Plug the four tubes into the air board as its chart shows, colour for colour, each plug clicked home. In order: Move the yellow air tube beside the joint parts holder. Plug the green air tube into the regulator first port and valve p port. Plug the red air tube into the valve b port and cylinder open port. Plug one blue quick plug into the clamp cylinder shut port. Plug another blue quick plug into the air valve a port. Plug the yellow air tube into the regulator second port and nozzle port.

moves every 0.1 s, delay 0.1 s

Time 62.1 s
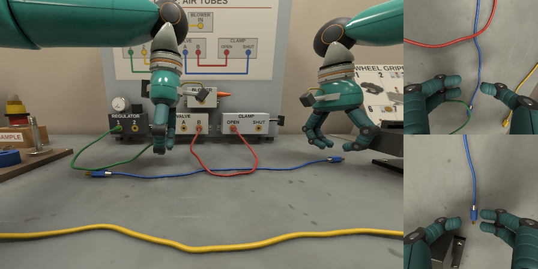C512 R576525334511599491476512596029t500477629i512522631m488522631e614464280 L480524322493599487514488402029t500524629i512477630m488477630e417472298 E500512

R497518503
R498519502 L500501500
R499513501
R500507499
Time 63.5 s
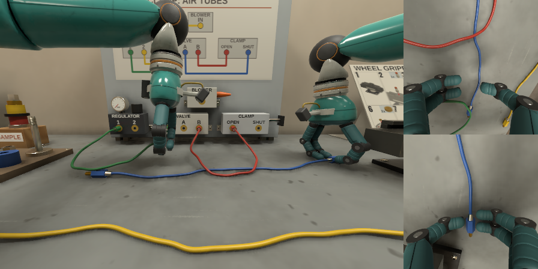C512 R575533334511599491475512596017t500482629i512516630m488515631e614468281 L480524322493599487513488402029t500524629i512477630m488477630e417472298 E500512

Rt500504500i500495500m500495500
Rt500504500i500495500m500495500
Rt500499500i500495500m500500499
Ri500495500m500501499
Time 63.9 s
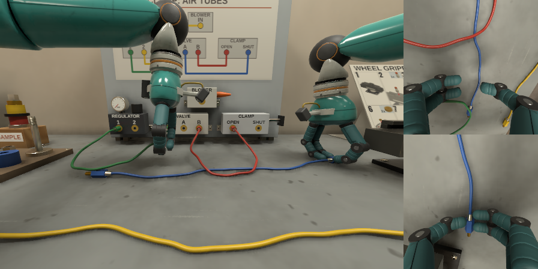C512 R575533334511599491475512596009t500485630i512511631m488511631e614468281 L480524322493599487513488402029t500524629i512477630m488477630e417472298 E500512

Rt500503498i500498499m500496498
Rt500510494i500495496m500491496
Rt500515492i500491494m500488494
R500498500t500513493i500492495m500490495
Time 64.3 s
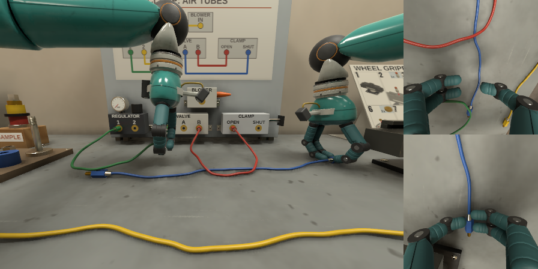C512 R575533334511599491475512596007t500485629i512508630m488510630e614468281 L480524322493599487513488402029t500524629i512477630m488477630e417472298 E500512

R500488501i500492495m500489494
R500478505500501500500t500514492i500491495m500488495
R501476521501504500500t500514491m500488494
R503482537502508501500
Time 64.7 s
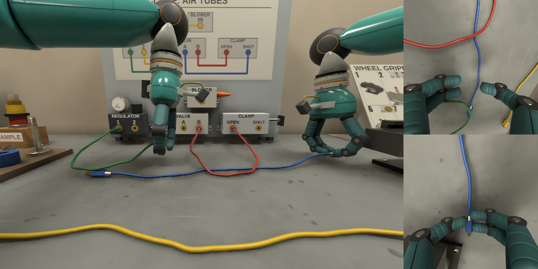C512 R575528335511599491476512596006t500486630i512507630m488510630e613466282 L480524322493599487513488402029t500524629i512477630m488477630e417472298 E500512

R515494543503509501500t500515490i500489494m500486493
R530504539503508500500
R544507525503505500500t500516489i500489493e499501501
R550505510t500517488i500488492m500485492e510498493
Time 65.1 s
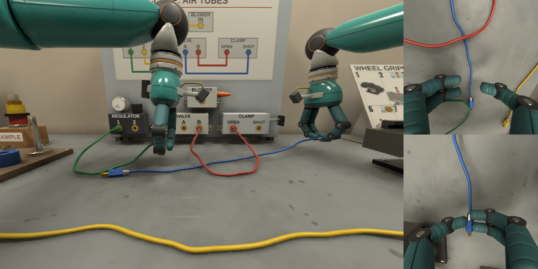C512 R582524352509599493488508599005t500486630i512507630m488510631e606467287 L480524322493599487513488402029t500524629i512477630m488477630e417472298 E500512

R542502502
R529502500
R514501501500500499500
hold
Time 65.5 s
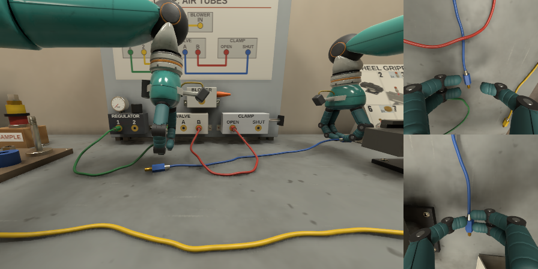C512 R599525354509599494489507599005t500486630i512507630m488510631e609466285 L480524322493599487513488402029t500524629i512477630m488477630e417472298 E500512

R500500500
hold
hold
L501505501500497500500
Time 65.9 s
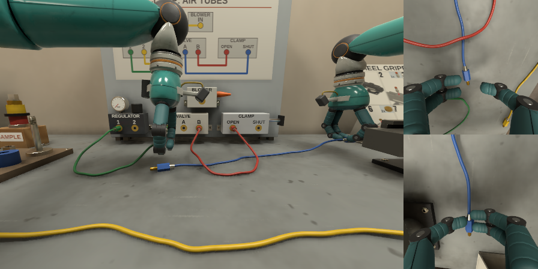C512 R600526354509599494489507599005t500486630i512507630m488510631e609466285 L480524322493599487513488402029t500524629i512477630m488477630e417472298 E500512

L503511503500493500500
L504517504500491500500
L504519504500491500500
L503517502500494500500
